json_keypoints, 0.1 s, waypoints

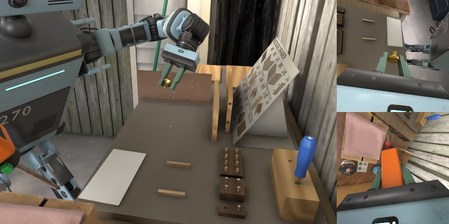R 606 -330 433, 42 33 -85, 35 80 48, 42. L 395 290 218, -5 -70 -71, -97 -13 19, 29. Base. Camera 863 -392 551, -50 73 -46, 83 56 0
{"right": {"points": [556.1, -369.9, 534.8, 595.0, -355.2, 418.0, 616.9, -305.8, 447.9]}, "left": {"points": [400.8, 374.1, 303.1, 371.3, 286.5, 222.8, 419.2, 292.8, 213.4]}, "base": [0.0, 0.0, 0.000]}

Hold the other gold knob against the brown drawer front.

{"right": {"points": [585.9, -363.5, 551.1, 637.0, -367.5, 439.5, 642.7, -317.4, 452.5]}, "left": {"points": [361.6, 387.8, 303.0, 340.7, 281.1, 251.4, 359.0, 283.1, 243.6]}, "base": [-0.4, -0.2, -0.001]}
